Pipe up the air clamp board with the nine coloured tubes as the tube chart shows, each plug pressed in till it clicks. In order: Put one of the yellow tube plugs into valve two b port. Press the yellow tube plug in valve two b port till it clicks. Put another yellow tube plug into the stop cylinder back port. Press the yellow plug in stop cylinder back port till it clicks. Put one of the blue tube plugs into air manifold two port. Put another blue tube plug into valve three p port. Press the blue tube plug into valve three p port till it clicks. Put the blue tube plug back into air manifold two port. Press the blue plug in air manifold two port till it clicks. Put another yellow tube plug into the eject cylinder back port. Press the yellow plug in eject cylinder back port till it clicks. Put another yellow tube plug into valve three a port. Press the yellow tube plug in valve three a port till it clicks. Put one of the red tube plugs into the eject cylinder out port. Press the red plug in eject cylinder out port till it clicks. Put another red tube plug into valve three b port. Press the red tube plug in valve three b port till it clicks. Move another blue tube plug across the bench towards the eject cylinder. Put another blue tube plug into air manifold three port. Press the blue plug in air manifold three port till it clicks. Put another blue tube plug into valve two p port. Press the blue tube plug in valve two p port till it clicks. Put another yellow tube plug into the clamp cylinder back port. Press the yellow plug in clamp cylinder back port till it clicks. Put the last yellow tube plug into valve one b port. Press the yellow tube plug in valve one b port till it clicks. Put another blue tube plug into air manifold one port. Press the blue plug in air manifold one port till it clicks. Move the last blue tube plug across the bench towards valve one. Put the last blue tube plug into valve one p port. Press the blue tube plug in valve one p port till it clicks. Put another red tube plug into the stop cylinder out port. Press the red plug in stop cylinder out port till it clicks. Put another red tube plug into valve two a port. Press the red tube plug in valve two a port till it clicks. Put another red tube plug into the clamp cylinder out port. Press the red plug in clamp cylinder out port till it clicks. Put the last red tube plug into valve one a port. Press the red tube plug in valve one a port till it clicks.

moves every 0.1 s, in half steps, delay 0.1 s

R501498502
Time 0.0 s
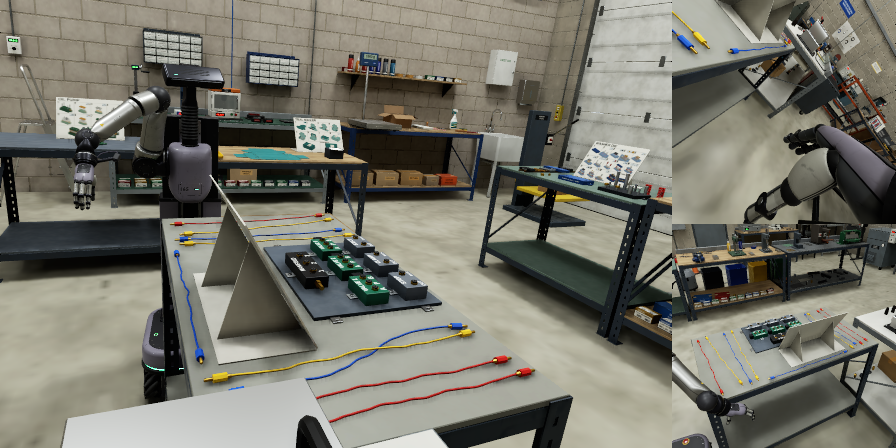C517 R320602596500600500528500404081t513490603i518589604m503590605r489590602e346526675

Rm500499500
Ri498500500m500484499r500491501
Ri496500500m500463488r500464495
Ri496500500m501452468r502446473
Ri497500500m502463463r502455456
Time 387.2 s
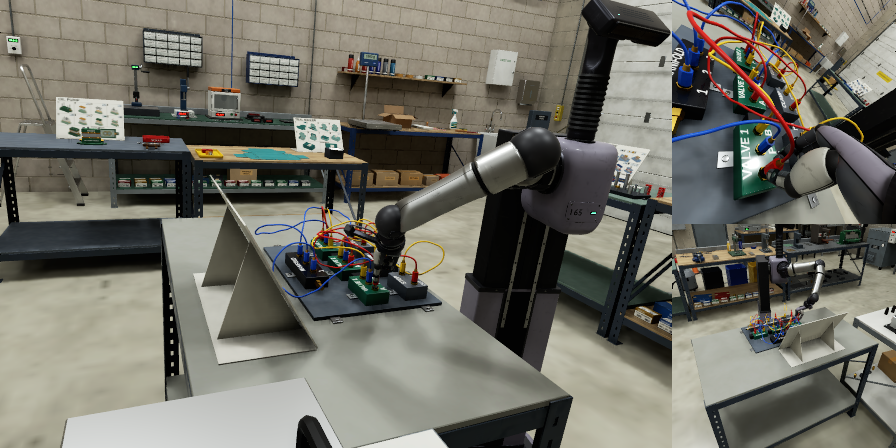C517 R535608506484598509538498592002t512529604i515549605m506538553r492536547e593522461

R504512500
hold
hold
hold
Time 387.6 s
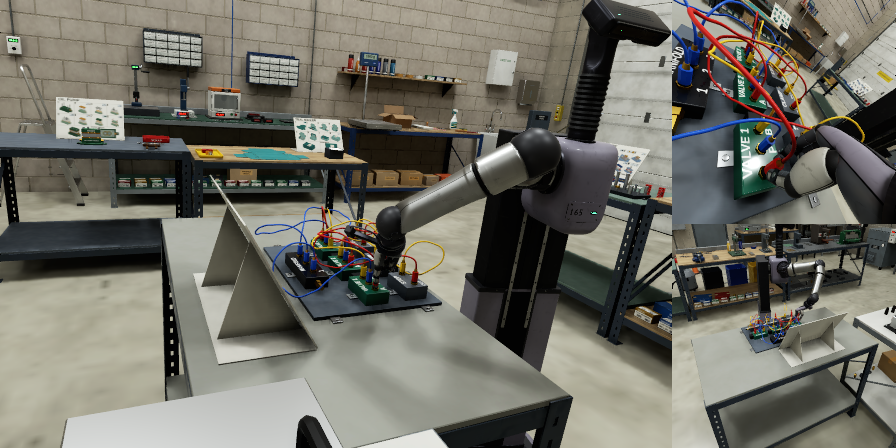C517 R535608506484598509538498592002t512529604i515549605m506538553r492536547e593523461

hold
R503502501t502515495i501485494
R503498501t500504499i500496499
R503496501t500499500i500501500
R503494501t500498500i500502500
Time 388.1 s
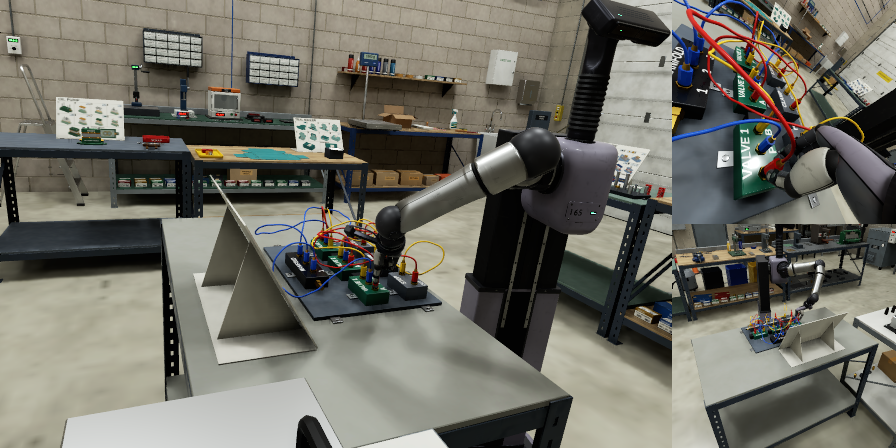C517 R535608506484598509538498592003t512528604i515550605m506538553r492536547e593523461

R503490501t500497500i500503500
R501484502498500501500t500496500i500504500m500500501r500500501
R501478502t500495500i499505500m500499504r500499504
R500478500498500501500m500500505r500498505
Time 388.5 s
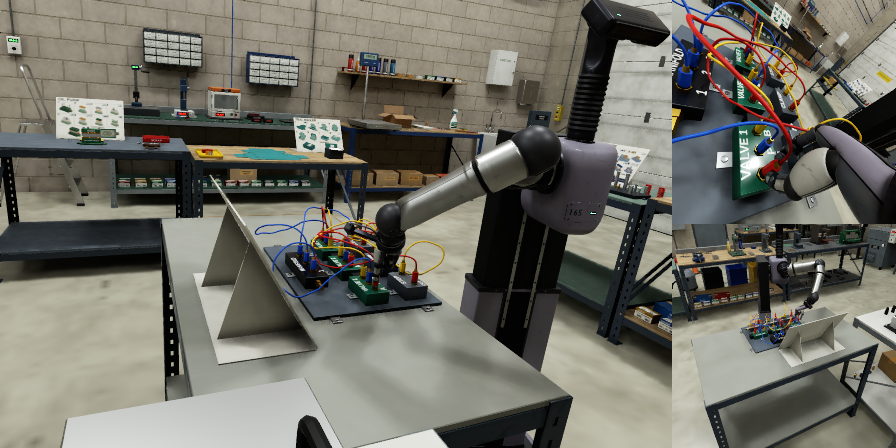C517 R535606506484598508539499592009t512524604i515554605m506538553r492536547e593522461

R500480500i498502500m500500505r500498506
R500486500t501499500m500500505r500499505
hold
Rr500500502
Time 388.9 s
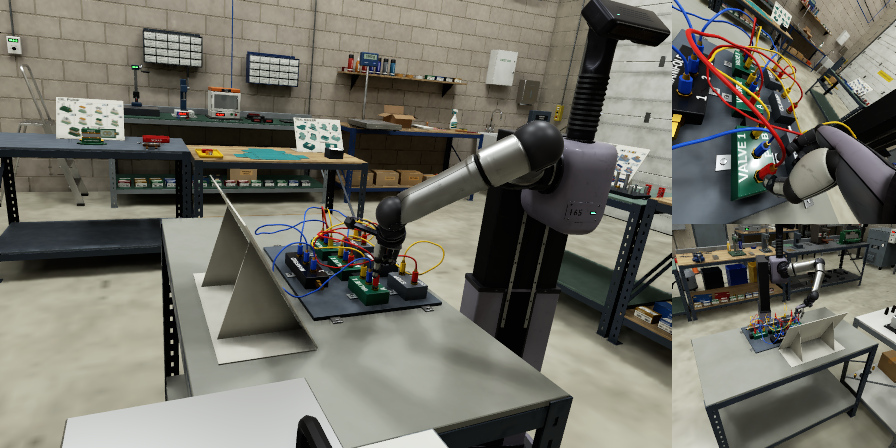C517 R535603506484598507539499592013t512521604i513557605m506537560r492534554e594519462

hold
Rm500500501
hold
hold
Rm500499501
hold
R501500502
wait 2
Rt500507500i500495500
R503500501497500499500t500510500
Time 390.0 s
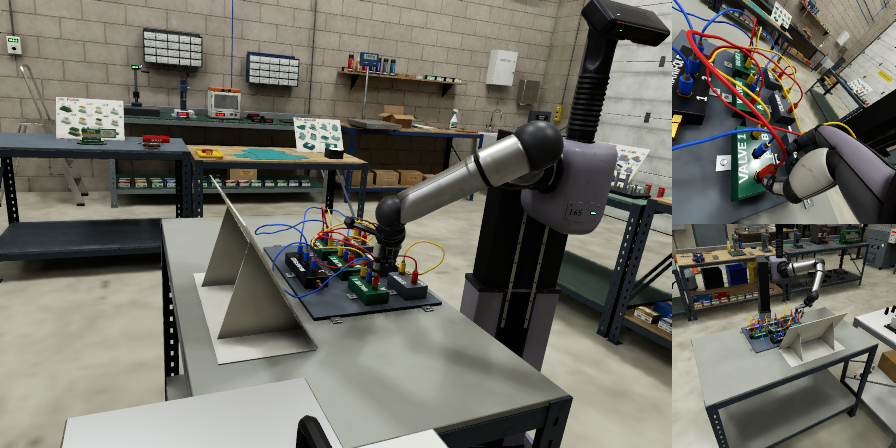C517 R535603506484598508538499592012t513521604i513557605m506536562r492534555e594519462

Rt500507500i500495500
Ri501495500
R501498502499500498500i500498500
R500500500t500507498i501491497m499500499r500500499
